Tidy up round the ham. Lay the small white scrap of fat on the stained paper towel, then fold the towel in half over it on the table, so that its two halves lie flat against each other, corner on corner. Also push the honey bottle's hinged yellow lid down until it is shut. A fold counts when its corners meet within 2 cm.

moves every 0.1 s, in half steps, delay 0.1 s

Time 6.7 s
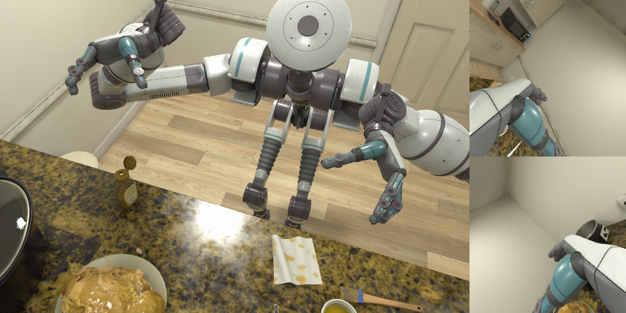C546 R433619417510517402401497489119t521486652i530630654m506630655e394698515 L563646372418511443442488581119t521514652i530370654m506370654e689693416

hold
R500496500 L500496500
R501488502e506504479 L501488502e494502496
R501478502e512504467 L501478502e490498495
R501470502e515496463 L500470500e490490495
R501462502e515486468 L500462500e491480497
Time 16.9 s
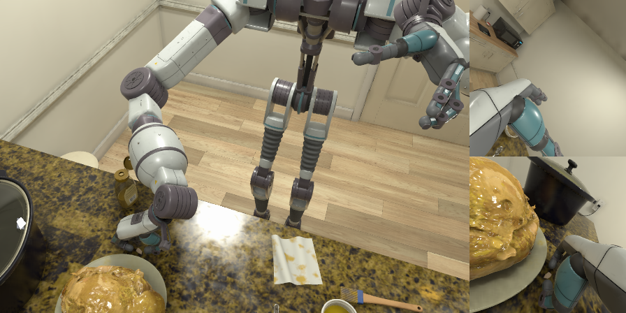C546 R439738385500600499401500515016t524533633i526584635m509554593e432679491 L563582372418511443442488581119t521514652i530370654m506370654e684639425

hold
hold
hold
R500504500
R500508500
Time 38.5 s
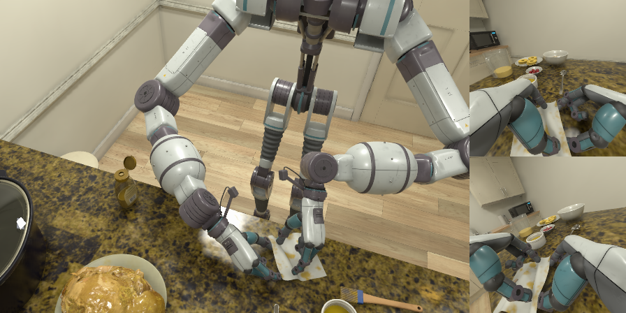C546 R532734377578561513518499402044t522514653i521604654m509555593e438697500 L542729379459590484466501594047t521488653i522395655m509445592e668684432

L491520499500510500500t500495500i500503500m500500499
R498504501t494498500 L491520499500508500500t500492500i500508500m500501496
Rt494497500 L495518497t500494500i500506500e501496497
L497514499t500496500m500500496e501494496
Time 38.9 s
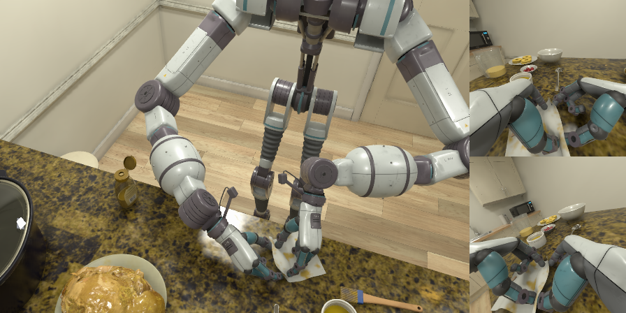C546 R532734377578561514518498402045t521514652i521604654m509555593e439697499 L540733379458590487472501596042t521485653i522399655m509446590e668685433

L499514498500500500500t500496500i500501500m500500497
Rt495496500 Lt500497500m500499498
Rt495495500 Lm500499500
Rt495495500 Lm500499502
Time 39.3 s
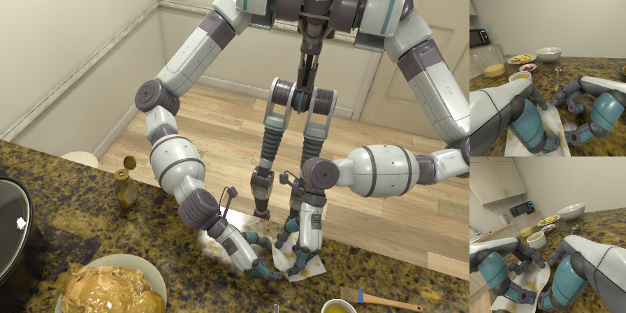C546 R532734377578561514518498402044t521514653i521604654m509555593e439697499 L540733379458590488472500596041t522484653i522399655m509446586e669683432

Rt495494500 Li500500499
L497512497m500500502
Rt496494500 Lt499499500m500500502
hold
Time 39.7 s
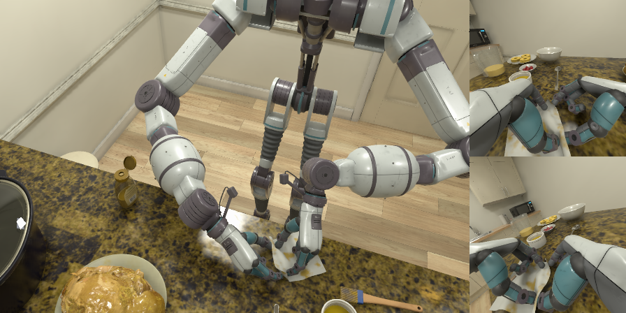C546 R532734377578561514518499402046t521513653i521604654m509555593e439697499 L540733379458590488472499596041t523484653i522399654m509445589e669683432

Li500500501m500500502
hold
hold
hold
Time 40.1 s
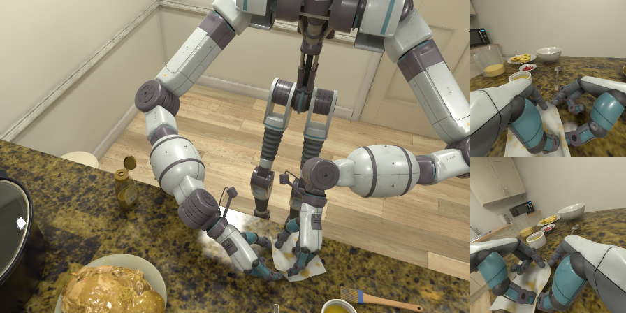C546 R532734377578561514519499402046t521512653i521604654m509555593e439697499 L540733379458590488472499596041t522484653i521398655m509445591e669683432

hold
hold
Rt496496499
R500506500498498501500 Lm500500501
R504504501500494500500
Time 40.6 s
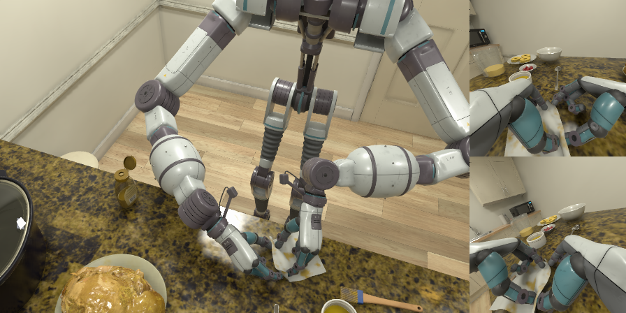C546 R532734377578562514519498402047t521512653i521604654m509555593e439697499 L540733379458590488472499596041t522484653i521398655m509445591e669683432

R506502500500490500500
R508500499500488500500
R506500500500490500500t497498500
R496500499499498503500
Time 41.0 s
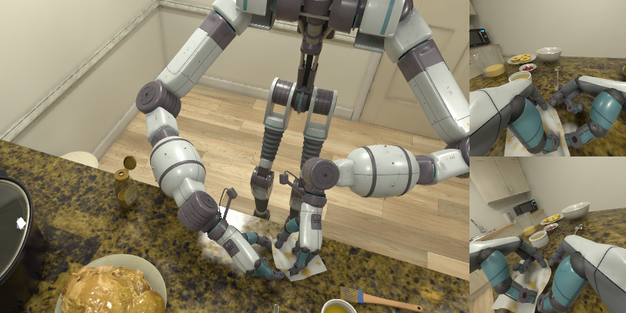C546 R533734378577561518524499403048t520510652i521604654m509555593e440697497 L540733379458590488472499596041t522484653i521398655m509445592e669683432

R485500501499504504500t498500500
R481500500497508505500t499501500
R481498500497510505500
R483500499498510507500t499502500 L499506498e497498497
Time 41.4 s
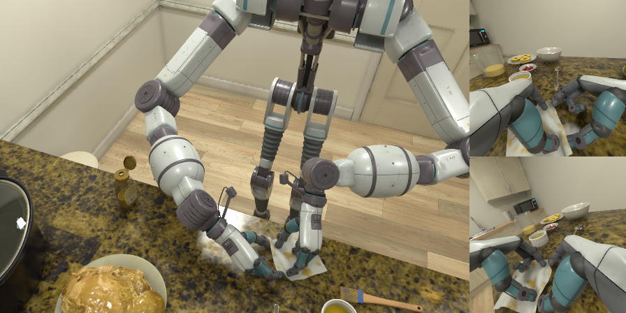C546 R531733378575563517523499403049t518510652i521604654m509555593e439696498 L540733379458590488472499596042t522484653i521398655m509445592e669683432

R485500501498510507500t500502500e476480510 L502498499495498497500e498492494
Rt502502500 L506488500494496496500e500490494
Rt502501500 L511478501496498495500
L516474503498502494500
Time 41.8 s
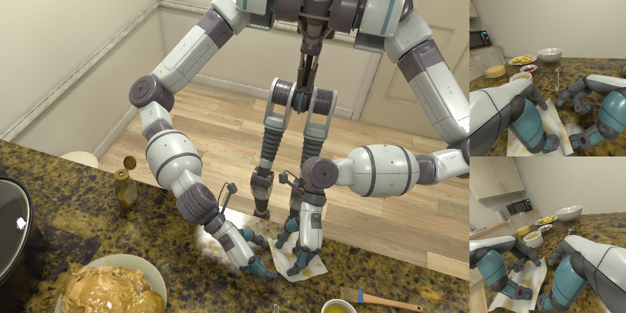C546 R528733377574567511517498401047t519512652i521604654m509555593e434693500 L541732379459590486471501596041t522483653i522398655m509445592e669682431

L522474503501506491500
Rt501500500 L531478505503508484500t500504500i500499500m500500501
L535482505506508479500t500507500i500496500
L531488505506508481500
